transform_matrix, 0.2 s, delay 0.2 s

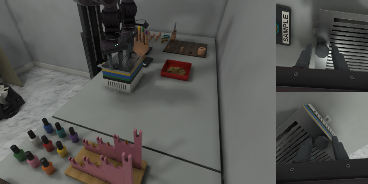R 495 -124 143, 0 0 -100, 2 -100 0, 40. L 403 11 144, 0 0 -100, 59 -81 0, 40. Base. Camera 1098 -413 495, -65 45 -61, 57 82 0
right matrix: 1.000 0.016 -0.003 0.495 0.016 -1.000 0.001 -0.124 -0.003 -0.002 -1.000 0.143; gripper: 0.040
left matrix: 0.808 0.589 0.002 0.403 0.589 -0.808 0.000 0.011 0.002 0.001 -1.000 0.144; gripper: 0.040
base: 0.000 0.000 0.000

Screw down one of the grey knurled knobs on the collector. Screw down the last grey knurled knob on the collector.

right matrix: 0.997 0.083 -0.002 0.488 0.083 -0.997 0.003 -0.129 -0.002 -0.003 -1.000 0.184; gripper: 0.080
left matrix: 0.798 0.602 0.002 0.412 0.602 -0.798 0.001 0.017 0.002 0.001 -1.000 0.184; gripper: 0.080
